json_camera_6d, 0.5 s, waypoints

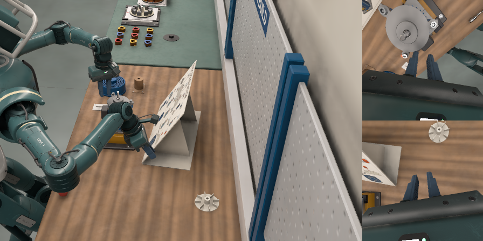R -103 112 1619, 43 67 60, 22 57 -79, 20. L -307 -113 1889, -5 82 57, -88 24 -42, 20. Base. Camera 1211, 6 -82 -57
{"right": {"position": [-0.103, 0.112, 1.619], "rotation": [0.873, -0.478, -0.097, 0.224, 0.569, -0.791], "gripper": 0.020}, "left": {"position": [-0.307, -0.113, 1.889], "rotation": [0.481, 0.520, -0.705, -0.875, 0.240, -0.420], "gripper": 0.020}, "base": [0.000, 0.000, 0.000]}

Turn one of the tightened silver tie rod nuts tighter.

{"right": {"position": [-0.103, 0.112, 1.619], "rotation": [0.873, -0.478, -0.097, 0.224, 0.569, -0.791], "gripper": 0.020}, "left": {"position": [-0.279, -0.126, 1.914], "rotation": [0.701, 0.441, -0.561, -0.711, 0.374, -0.595], "gripper": 0.020}, "base": [0.000, 0.000, 0.000]}
